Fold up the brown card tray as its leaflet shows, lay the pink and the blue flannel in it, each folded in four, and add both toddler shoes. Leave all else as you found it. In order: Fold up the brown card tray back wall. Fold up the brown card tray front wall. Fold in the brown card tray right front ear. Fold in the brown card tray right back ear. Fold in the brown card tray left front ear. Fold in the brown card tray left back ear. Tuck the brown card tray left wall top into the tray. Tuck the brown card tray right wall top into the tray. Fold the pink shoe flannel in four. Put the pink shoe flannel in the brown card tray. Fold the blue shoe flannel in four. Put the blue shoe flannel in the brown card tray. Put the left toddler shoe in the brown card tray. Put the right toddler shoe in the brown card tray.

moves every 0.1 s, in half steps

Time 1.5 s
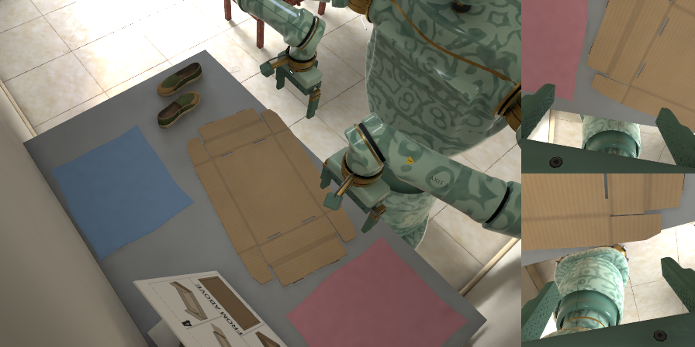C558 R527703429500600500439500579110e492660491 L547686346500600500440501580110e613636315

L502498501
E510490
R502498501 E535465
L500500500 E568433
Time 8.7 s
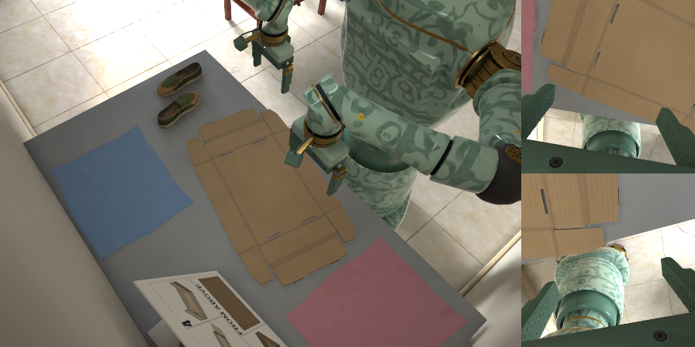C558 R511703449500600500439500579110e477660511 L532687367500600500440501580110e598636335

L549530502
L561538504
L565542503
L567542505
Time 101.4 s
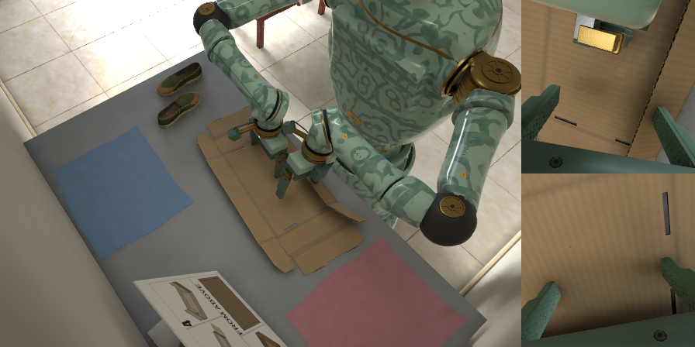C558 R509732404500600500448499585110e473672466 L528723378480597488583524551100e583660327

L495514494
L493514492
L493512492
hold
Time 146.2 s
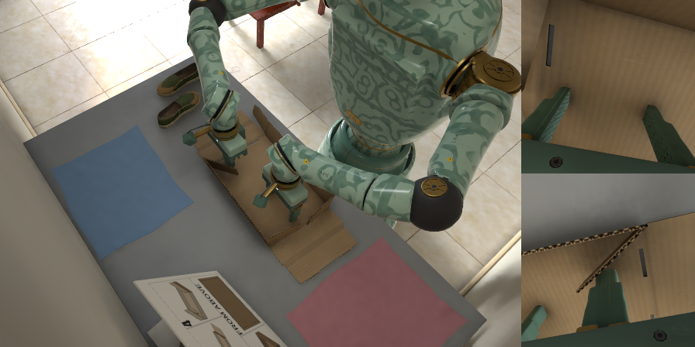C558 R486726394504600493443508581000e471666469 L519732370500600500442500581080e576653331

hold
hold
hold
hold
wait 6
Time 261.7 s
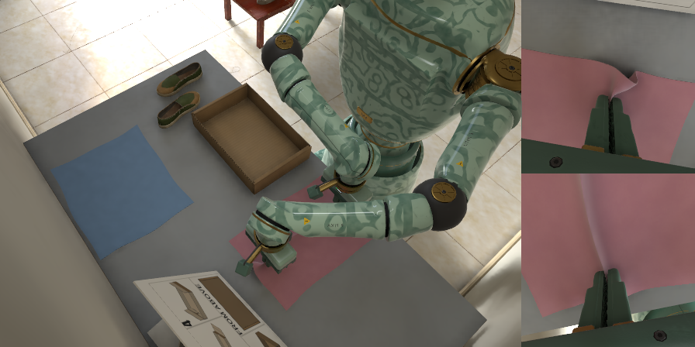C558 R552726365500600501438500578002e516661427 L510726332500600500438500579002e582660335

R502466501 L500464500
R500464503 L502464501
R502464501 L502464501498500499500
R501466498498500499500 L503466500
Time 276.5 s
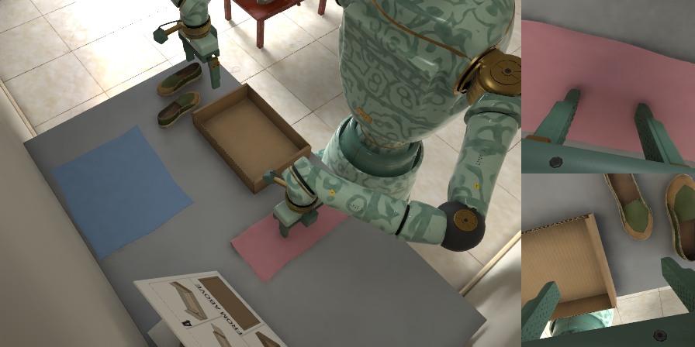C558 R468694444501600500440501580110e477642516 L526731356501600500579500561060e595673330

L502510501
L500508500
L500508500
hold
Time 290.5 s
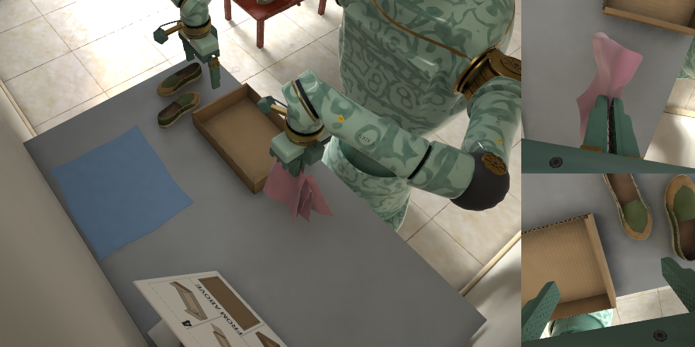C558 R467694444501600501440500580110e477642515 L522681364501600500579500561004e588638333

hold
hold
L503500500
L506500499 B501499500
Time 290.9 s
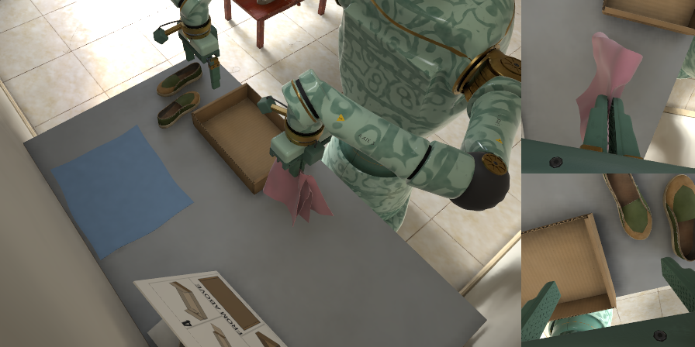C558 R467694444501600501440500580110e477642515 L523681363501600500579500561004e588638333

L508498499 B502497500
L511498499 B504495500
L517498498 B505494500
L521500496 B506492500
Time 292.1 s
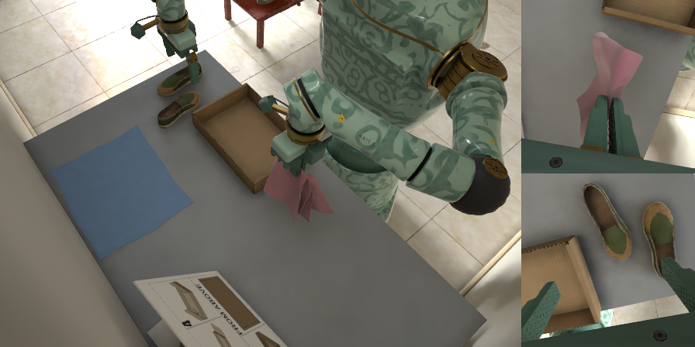C558 R454694448501600501440500580110e463642519 L523681363500600500579500561004e587638331

L530500493 B509488500
L528498494 B509488500
L528498494 B508489500
L524498495 B507490500
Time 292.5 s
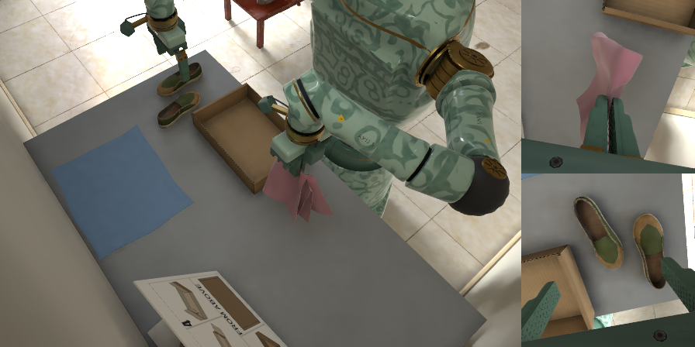C558 R447694450501600501440500580110e457642521 L523681363500600500579500561004e587638331

L521500496e514510495 B506492499
L518498496e514508495 B505493500
L514500495 B504495500
L510500497 B503497500
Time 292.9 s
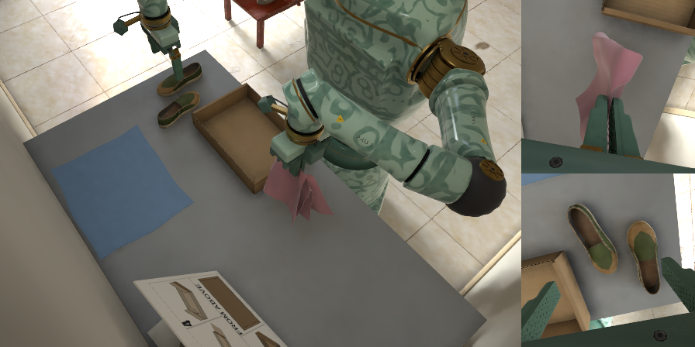C558 R444694451501600501440500580110e454642522 L522681364500600500579500561004e587639331

hold
hold
hold
hold
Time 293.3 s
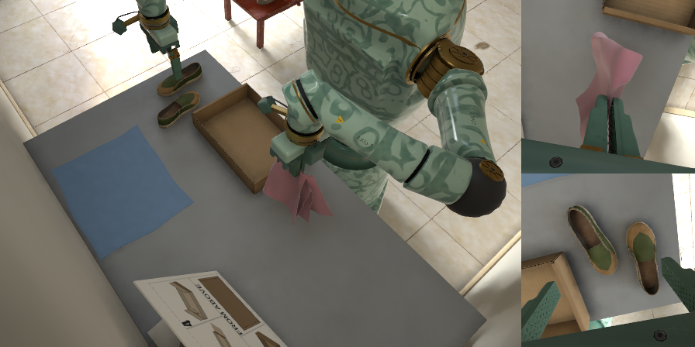C558 R444694451501600501440500580110e453642522 L523681363501600500579500561004e587639331

hold
hold
hold
hold
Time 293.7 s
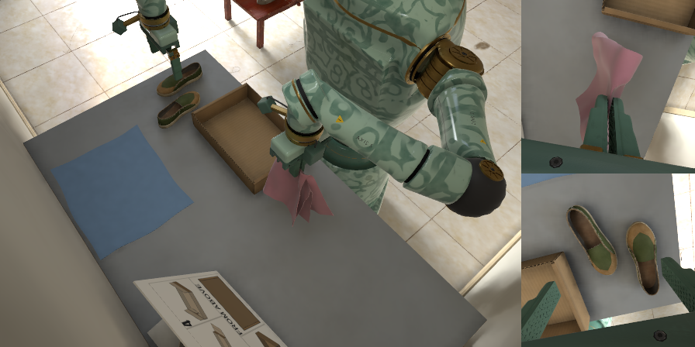C558 R443694451501600501440500580110e453642522 L522681363501600500579500561004e587639331

hold
hold
hold
hold
L503500502500506500500
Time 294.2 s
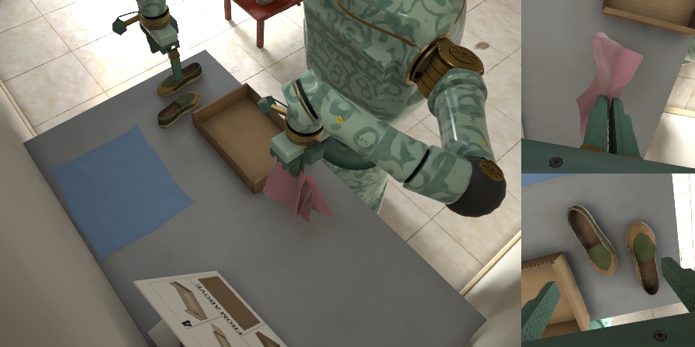C558 R443694451501600501440500580110e453642522 L522681363501600500579500561004e587639331

L506502505500514500500
L508504509500524500500
L510506513500530500500
L510506513500532500500
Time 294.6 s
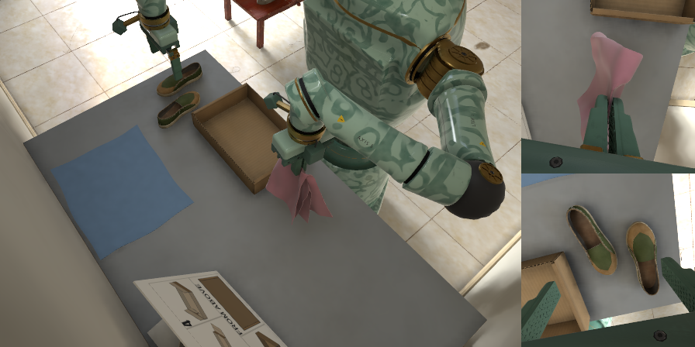C558 R443694451501600501440500580110e453642522 L524682365501600500588500548004e587641331

L511506511500532500500
L511506511500532500500
L511506511500532500500
L510506513500534500500
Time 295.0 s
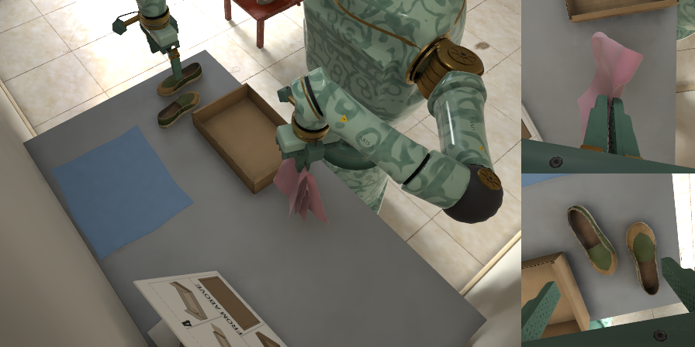C558 R443694451501600501440500580110e453642522 L526683367500600500597500526004e587644330

L510506513500532500500
L510506513500532500500
L511506511500532500500
L511506511500532500500
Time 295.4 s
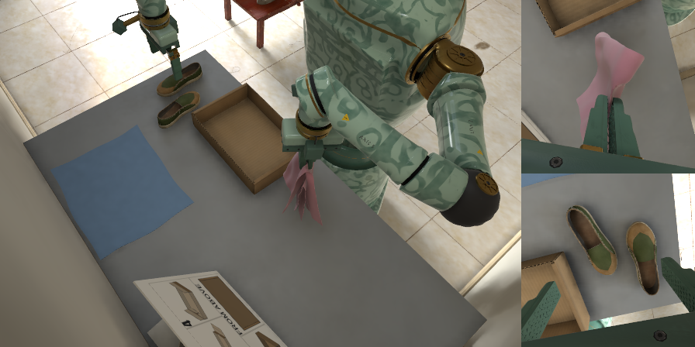C558 R443694451501600501440500580110e453642522 L528685370500600500600500502004e587646330

L510506513500532500500
L509506515500532500500
L509506515500534500500
L509508515500534497500
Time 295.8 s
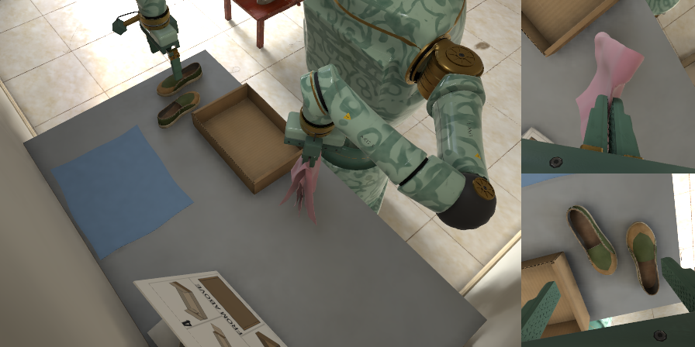C558 R443694451501600501440500580110e453642522 L530686373500600500597500478004e587649330

L508508516500532497500e490516500
L506508515498532499500e489518501
L507508513498532499500e489516501
L507506513498532499500
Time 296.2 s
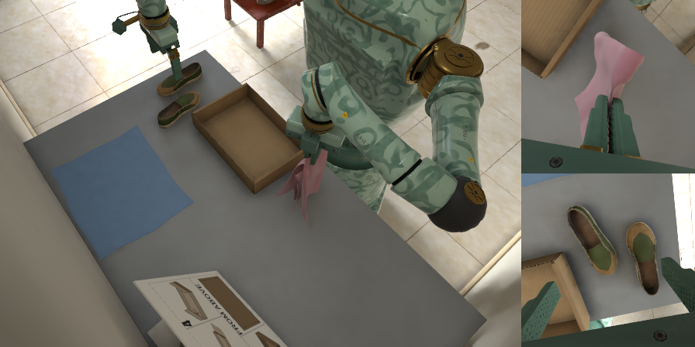C558 R443694451501600501440500580110e453642522 L532688376501600499589498455004e585652330

L506508515500532497500
L506506515500534500500e496498502
L508506516500532500500
L509506515498532499500
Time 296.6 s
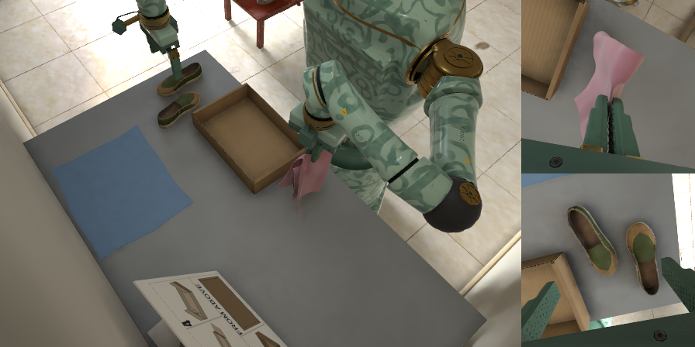C558 R443694451501600501440500580110e453642522 L533690379501600498576498435004e583653331

L507508513500532497500
L504506511500526500500
L504504508500518500500
Le499494502
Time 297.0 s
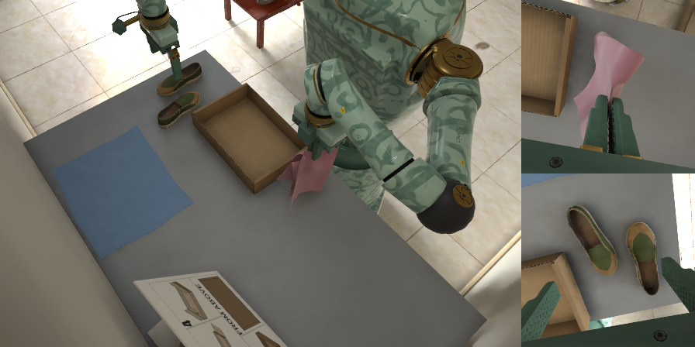C558 R443694451501600501440500580110e453642522 L534691381502600497562497422004e582655331

L500500503
L502500501500500500500
L502500501
hold
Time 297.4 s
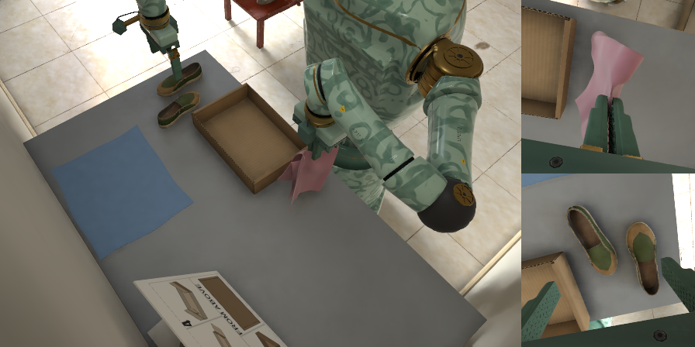C558 R443694451501600501440500580110e453642522 L534691381502600497561497421004e582654331

hold
hold
hold
hold
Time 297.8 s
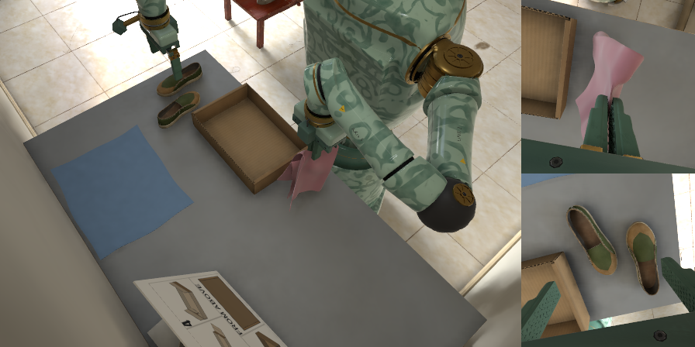C558 R443694451501600501440500580110e453642522 L534691381502600497561497421004e582654331

hold
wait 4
L496500505
L491500511498500499500
L485500516497500498500
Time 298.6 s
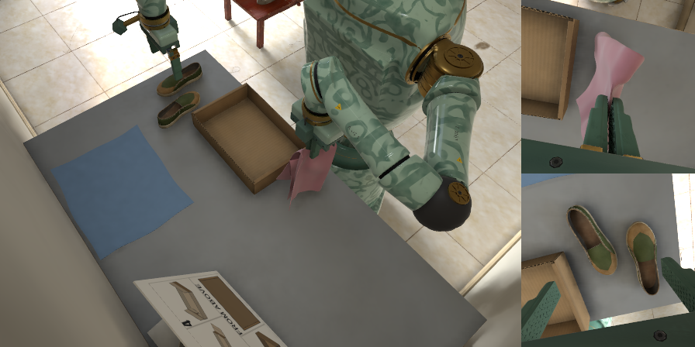C558 R444694451501600501440500580110e453642522 L533692382503600497561496421004e580653331

L480502520495500496500
L479502521495500496500
L479502521496500499500
L477502523496500499500
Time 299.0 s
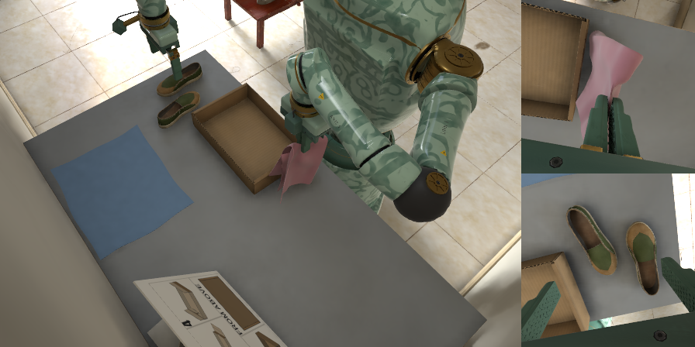C558 R443694451501600501440500580110e453642522 L528692387505600493561491421004e572651334

L477502523497500498500
L477502523495500496500
L480502523
L480502523497500498500
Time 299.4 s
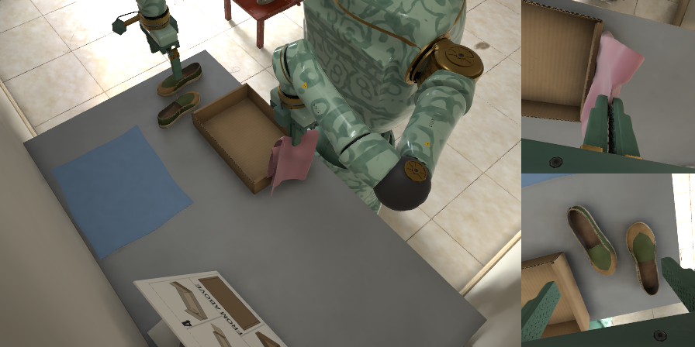C558 R443694451501600501440500580110e453642522 L523693392507599490561488421004e563649338

L480502523495500496500
L480504523
L482508524497500498500
L483510525497500498500e467506523
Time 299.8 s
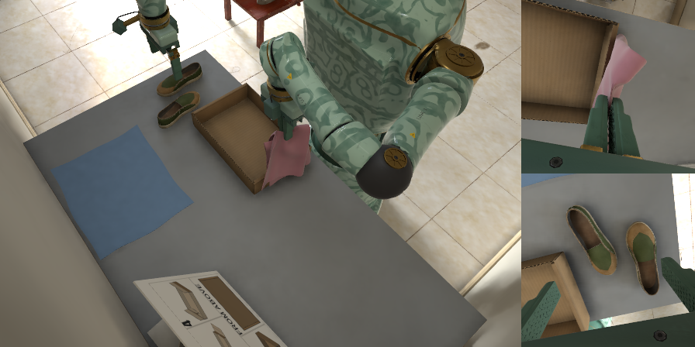C558 R443694451501600501440500580110e453642522 L519695397510599487560484422004e556648343

L483508525497500498500e466508524
L482508524497500498500e469502524
L482508524494500498500e471498525
L483508525e472498526
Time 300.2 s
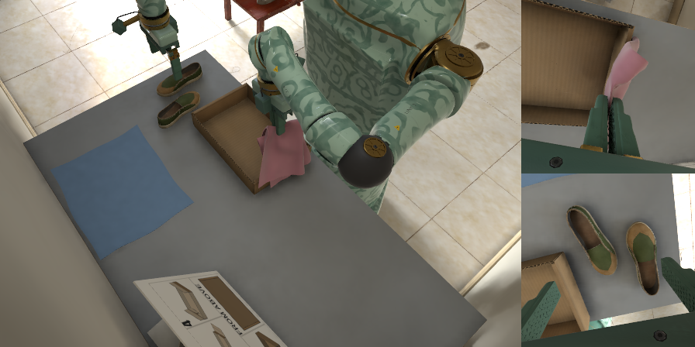C558 R443694451501600501440500580110e453642522 L515696402512598484560480423004e549648349

L483510525497502498500e472502526
L483512522497502498500
L483512522497500498500
L486514522
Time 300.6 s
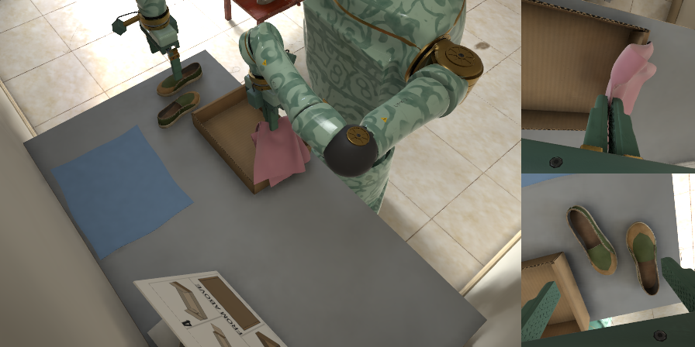C558 R443694451501600501440500580110e453642522 L511699407514597481559477423004e544649354

L487518520498500499500
L485518519497500498500
L484518521
L486518522498500499500
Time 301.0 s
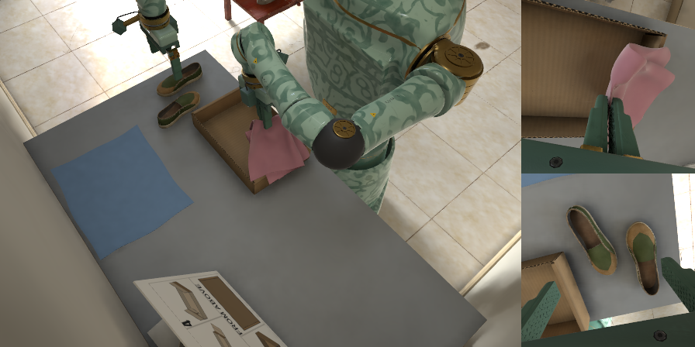C558 R443694451501600501440500580110e453642522 L508703411516597480559474423004e539651359

L487520520498500499500
L487520520496500499500
L487520520
L487520517498500499500
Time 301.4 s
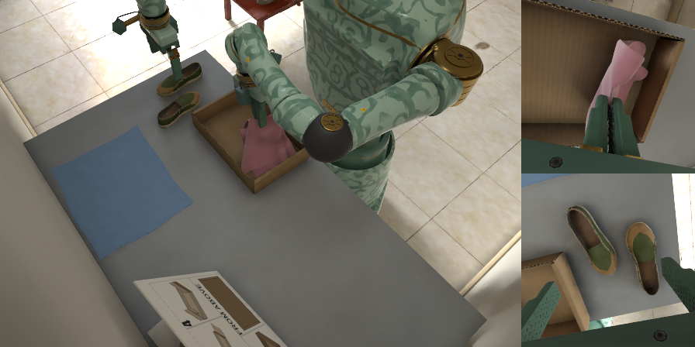C558 R443694451501600501440500580110e453642522 L505708415517596478559472424004e535653365

L489524514498500499500
L491524515498500499500
L489524517498500499500e489526521
L489524514
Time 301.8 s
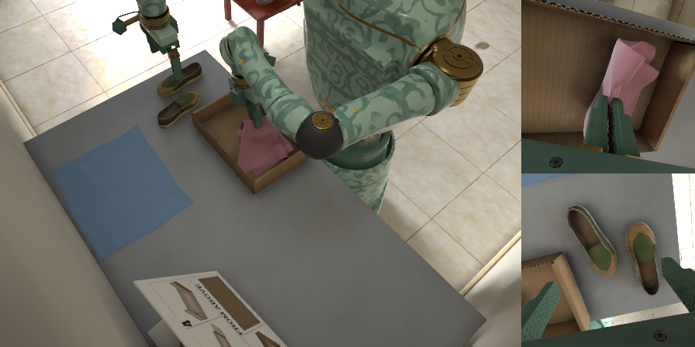C558 R443694451501600501440500580110e453642522 L503713418518595476558470424004e533658369

L489526514497500500500
L489526514
L492526514
L493528512500500500500
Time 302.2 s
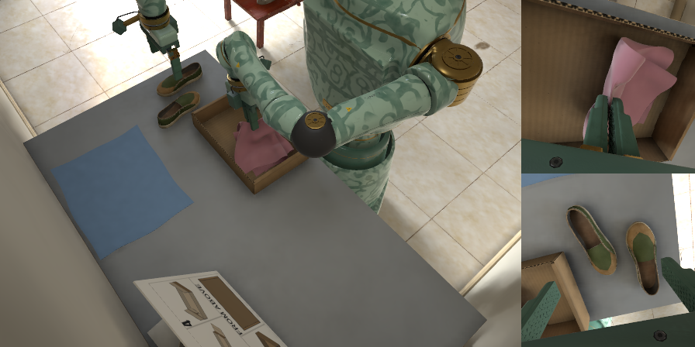C558 R443694451501600501440500580110e453642522 L500719421518595475558469425004e531663373

L491528511
L491528511
L494528511
L497524508
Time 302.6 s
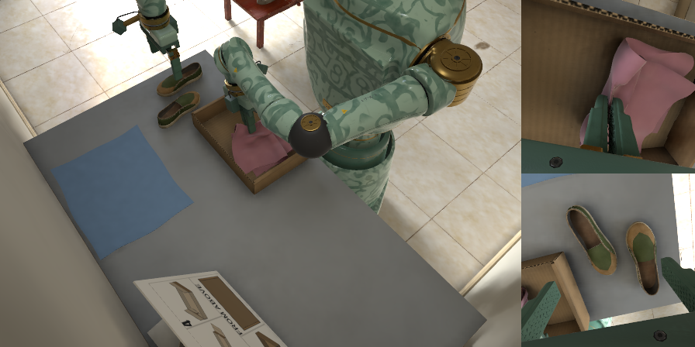C558 R443694451501600501440500580110e453642522 L499725424519595475558469425004e530668377

L499516504
L499508502
hold
hold
hold
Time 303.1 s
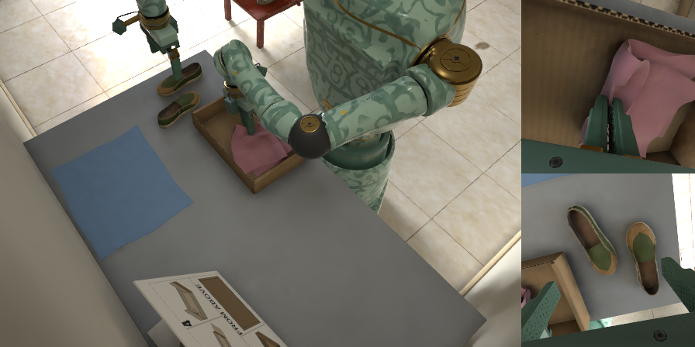C558 R443694451501600501440500580110e453642522 L498727424518595475558469425004e530670377

L503498500500500500526
hold
L500500500
hold
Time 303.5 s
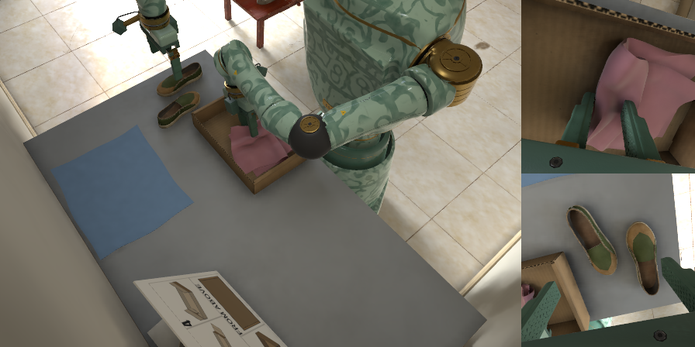C558 R443694451501600501440500580110e453642522 L498727424519595475558469425030e530670377

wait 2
L502498501
L500498503
L498496506
L493492510
L490482513
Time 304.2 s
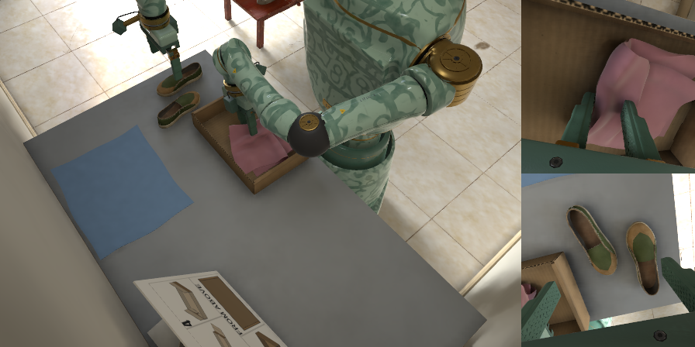C558 R443694451501600501440500580110e453642522 L498726425519595475558469425030e530669379

L489470517
L489458517e489474517
L490452513
L494450511
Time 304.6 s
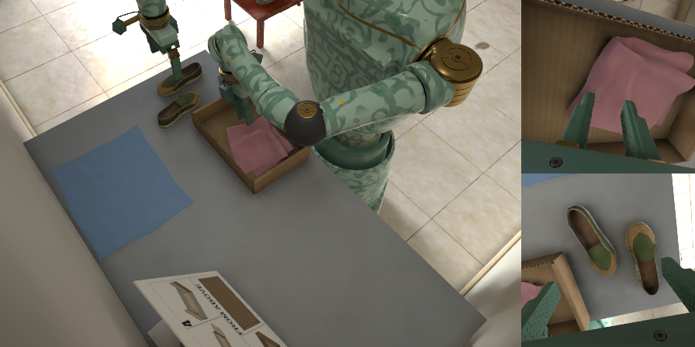C558 R443694451501600501440500580110e453642522 L495718428519595475558469425030e528664382

L498448506
L498460503
L499480502
hold
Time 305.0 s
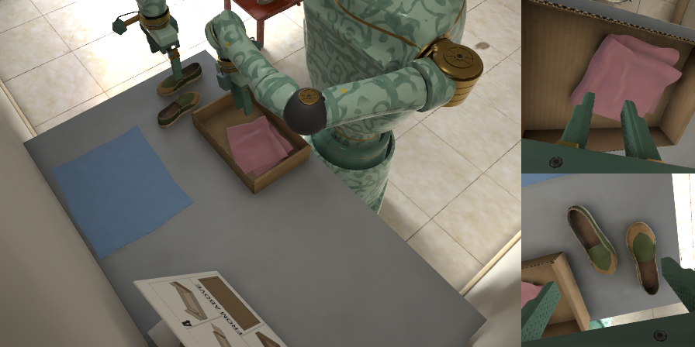C558 R443694451501600501440500580110e453642522 L495711429519595475558469425030e527657383

hold
hold
L502498494500494503540
L501498488501486506540
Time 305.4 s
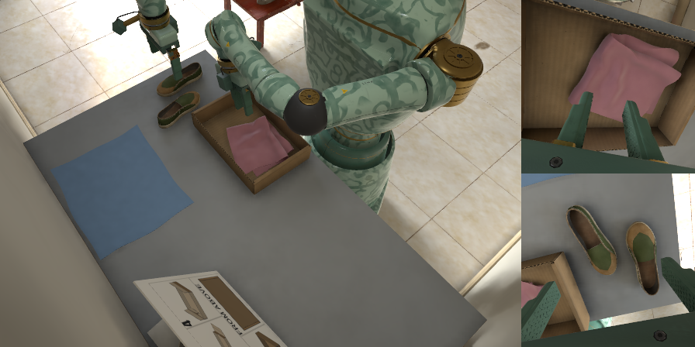C558 R443694451501600501440500580110e453642522 L495711428518595476561470427050e527657382

L499498479501478508540
L498498473501470508515
L499496472503468510500
L499496472501468511500
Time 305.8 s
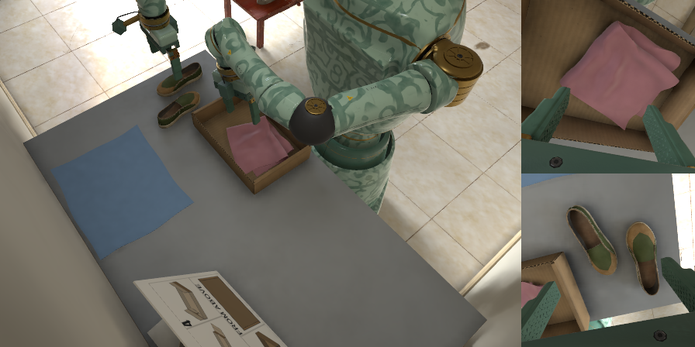C558 R443694451501600501440500580110e453642522 L494710423516597481577476441080e529656376

L500496470501468511500
L499498472501468511500
L498496470501466511500e518504466
L498496470503466510500
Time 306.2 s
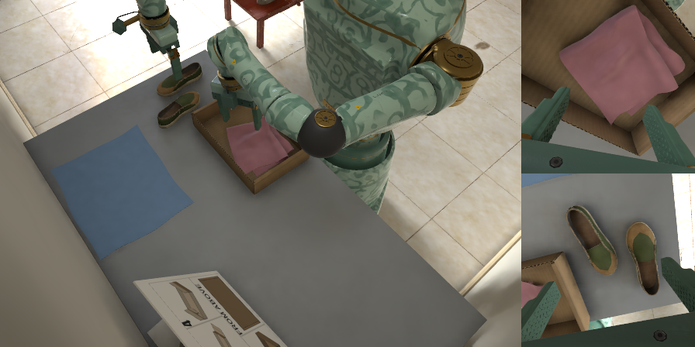C558 R443694451501600501440500580110e453642522 L493710416512598486591483461080e533655368

L499496472503468510500
L499498472501468511500
L495498471500468510500
L492502468501468508500
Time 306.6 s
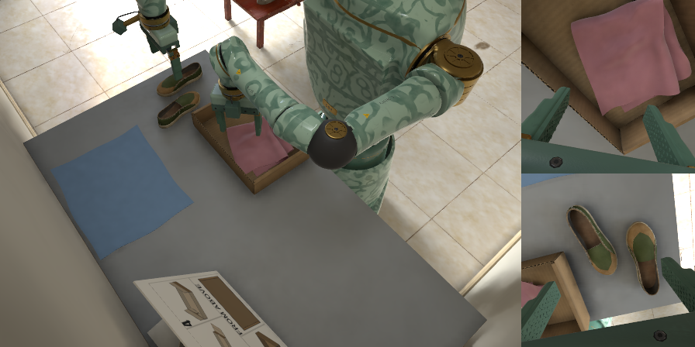C558 R443694451501600501440500580110e453642522 L492709410507599489598491484080e537655362

L490502470502466507500
L490504470502466507500
L489502469501466508500
L490502470501468508500
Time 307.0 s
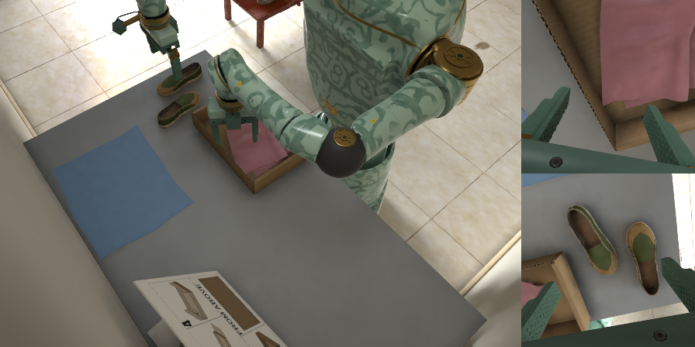C558 R443694451501600501440500580110e453642522 L490710403504600492600497509080e540655358

L490502470502468507500
L489504469502468507500
L490504467501466508500
L490502470501466508500
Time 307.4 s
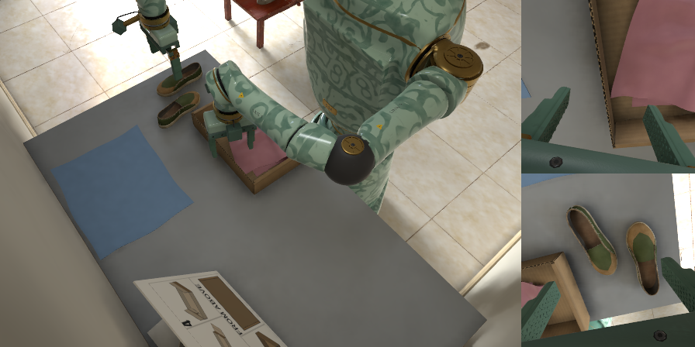C558 R443694451501600501440500580110e453642522 L487711397500600494594502533080e544655354

L489502469501468508500
L489502469501468508500
L490504470504466508500
L489506471502470507500
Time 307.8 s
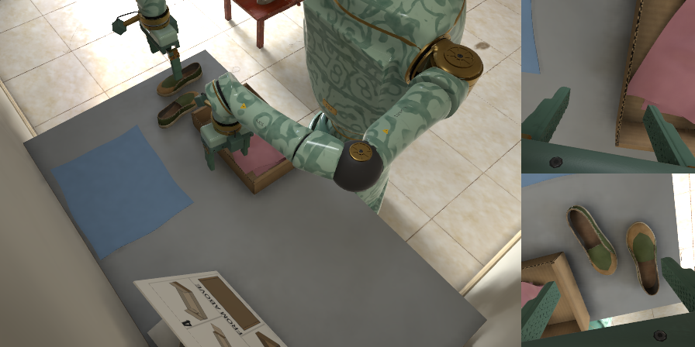C558 R443694451501600501440500580110e453642522 L485712390496600496583506555080e547655351

L495522481501480506500
L498540493500492503500
L501542498
L500530500
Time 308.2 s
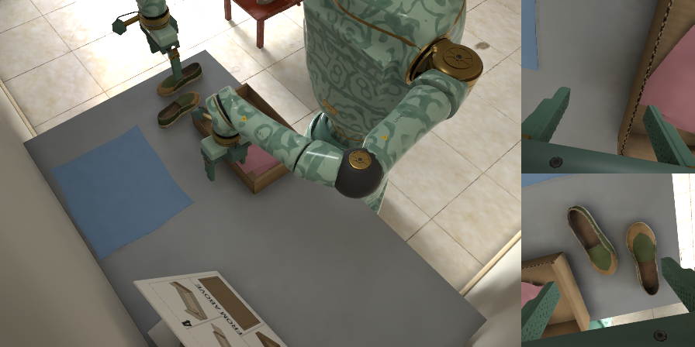C558 R443694451501600501440500580110e453642522 L484720388494600496580507560080e548659350

L502516501
L502504501
hold
hold
L500504500
